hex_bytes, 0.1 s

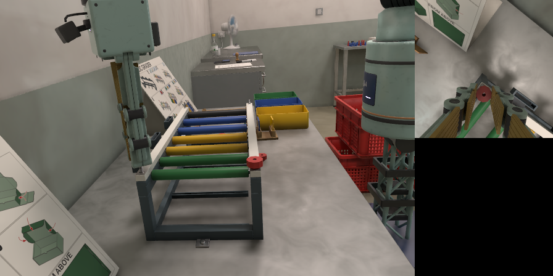R -138 191 528, 0 100 0, -39 0 92, 27. Base. Camera 372, -3 32 95, 100 9 0

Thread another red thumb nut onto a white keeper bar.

8027FD815800800800FFD800800800
